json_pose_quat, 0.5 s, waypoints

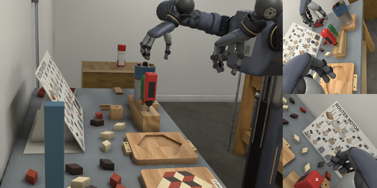R 579 53 292, 2 -5 -100, 100 6 2, 66, tips 15 6 125, 21 87 126, 4 87 126, -13 87 121, -27 88 109. L 483 358 308, 0 0 -100, -40 92 0, 29, tips 15 -25 125, 24 -69 126, 6 -69 126, -10 -40 66, -21 -39 60. Base. Camera 1147 1190 509, -40 -87 -28, -92 39 7
{"right": {"position": [0.579, 0.053, 0.292], "rotation": [0.025, 0.686, 0.727, -0.013], "gripper": 0.066, "thumb": [0.015, 0.006, 0.125], "index": [0.021, 0.087, 0.126], "middle": [0.004, 0.087, 0.126], "ring": [-0.013, 0.087, 0.121], "little": [-0.027, 0.088, 0.109]}, "left": {"position": [0.483, 0.358, 0.308], "rotation": [0.003, 0.205, -0.979, 0.001], "gripper": 0.029, "thumb": [0.015, -0.025, 0.125], "index": [0.024, -0.069, 0.126], "middle": [0.006, -0.069, 0.126], "ring": [-0.010, -0.040, 0.066], "little": [-0.021, -0.039, 0.060]}, "base": [0.000, 0.000, 0.000]}

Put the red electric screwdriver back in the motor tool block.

{"right": {"position": [0.544, 0.040, 0.307], "rotation": [0.017, 0.677, 0.735, -0.010], "index": [0.021, 0.088, 0.126], "middle": [0.004, 0.088, 0.126], "little": [-0.028, 0.090, 0.109]}, "left": {"position": [0.482, 0.358, 0.308], "rotation": [0.002, 0.205, -0.979, 0.001], "thumb": [0.015, -0.025, 0.124]}}
